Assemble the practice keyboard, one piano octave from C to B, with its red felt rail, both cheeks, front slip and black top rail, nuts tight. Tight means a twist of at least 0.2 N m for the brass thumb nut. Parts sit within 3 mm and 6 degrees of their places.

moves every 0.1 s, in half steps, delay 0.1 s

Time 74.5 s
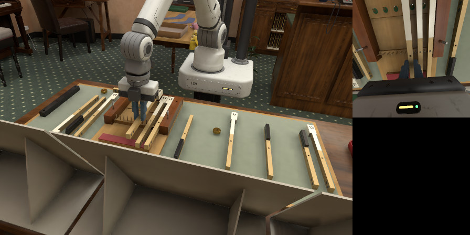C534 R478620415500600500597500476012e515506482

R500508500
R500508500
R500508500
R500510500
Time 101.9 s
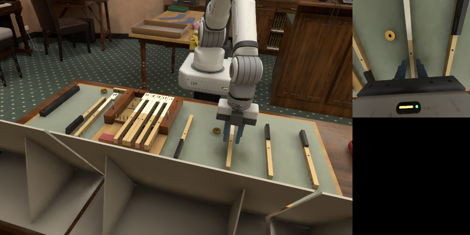C534 R550628399500600500597500476026e548508471

R502526500
R500520500
R498512500
hold
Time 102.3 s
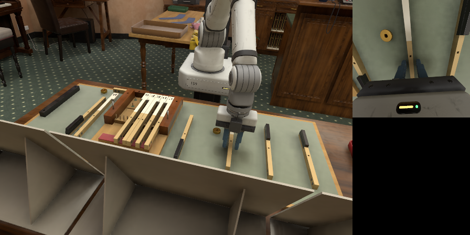C534 R550633399500600500597500476026e548511468

hold
R502500500500500500474
hold
R500500500
hold
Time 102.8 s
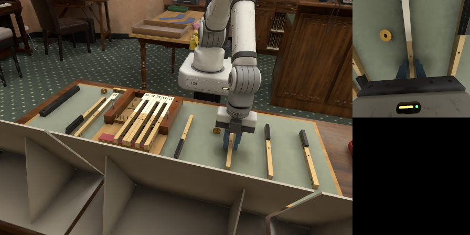C534 R551633399500600500597500476021e548511468

hold
hold
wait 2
R500474500
R500450500
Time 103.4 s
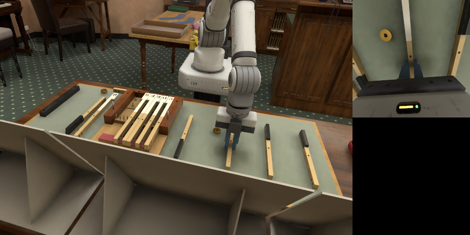C534 R550633399500600500597500476011e548511468

R498422502
R491414505
R471410506
R450418512
